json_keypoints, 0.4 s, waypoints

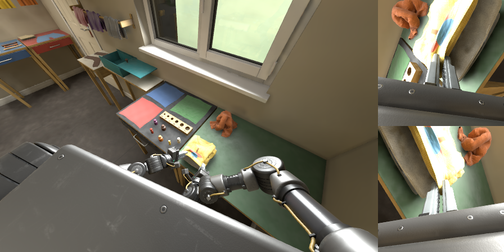R 375 49 81, 86 4 -51, 49 -34 80, 7. L 410 170 81, 73 -46 -50, -59 -8 -80, 7. Base. Head 22 53. Camera 119 28 787, 56 23 -80, 37 -93 0
{"right": {"points": [271.6, 44.2, 141.9, 368.2, 53.4, 69.9, 381.5, 44.2, 91.9]}, "left": {"points": [321.5, 225.7, 140.8, 401.6, 168.8, 70.5, 417.6, 171.1, 92.1]}, "base": [0.0, 0.0, 0.000], "head": [0.384, 0.925]}

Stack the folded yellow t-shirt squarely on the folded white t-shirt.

{"right": {"points": [264.3, 45.3, 130.3, 358.9, 55.6, 55.9, 372.9, 45.5, 77.5]}, "left": {"points": [319.4, 226.6, 128.5, 397.8, 170.3, 55.9, 413.8, 171.6, 77.1]}, "head": [0.382, 0.925]}
